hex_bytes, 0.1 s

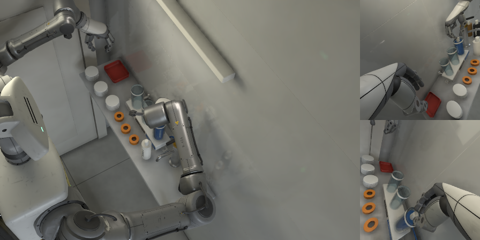R 38 1417 827, 0 100 0, 31 0 95, 14, tips 16 34 134, 26 63 136, 7 65 135, -11 47 61. L -210 1349 1100, 0 100 0, -99 0 -13, 36, tips 14 -24 134, 25 -77 136, 7 -76 135, -11 -43 71. Base. Camera 1600, 7 86 50, 100 -8 0

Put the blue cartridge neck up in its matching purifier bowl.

78E78773D800800800C137F37D88018008508008008368008007E6841800800800800800800A67800800800800800800800800800800800800800800800
